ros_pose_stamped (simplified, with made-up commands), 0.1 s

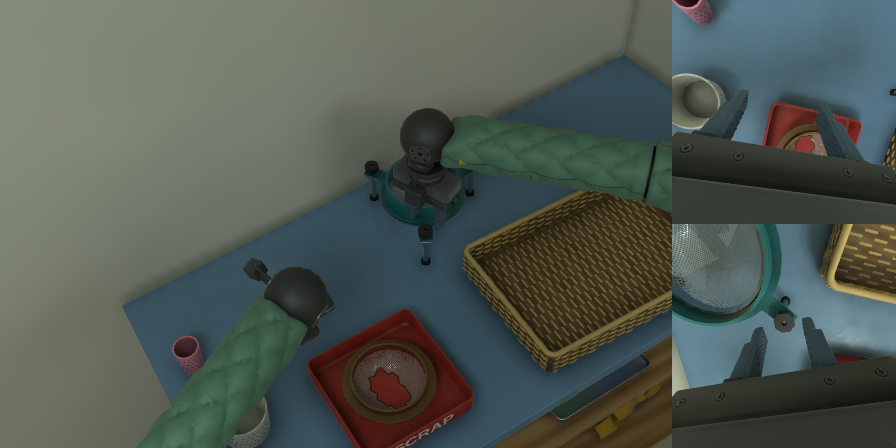R 927 -171 133, 3 0 -100, -91 -41 -2, 42. L 826 140 168, 41 -6 -91, 5 -99 9, 80. Camera 108 327 1288, 59 -23 -77, -47 -88 -9
right_pose: {position: {x: 0.9275, y: -0.1710, z: 0.1331}, orientation: {x: -0.840, y: 0.542, z: -0.011, w: 0.007}}
right_gripper: {position: 0.0420}
left_pose: {position: {x: 0.8259, y: 0.1395, z: 0.1681}, orientation: {x: 0.976, y: 0.036, z: 0.210, w: 0.037}}
left_gripper: {position: 0.0795}

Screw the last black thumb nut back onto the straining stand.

right_pose: {position: {x: 0.9104, y: -0.1815, z: 0.1579}, orientation: {x: -0.865, y: 0.499, z: -0.046, w: 0.027}}
right_gripper: {position: 0.0800}
left_pose: {position: {x: 0.8257, y: 0.1396, z: 0.1683}, orientation: {x: 0.976, y: 0.036, z: 0.211, w: 0.037}}
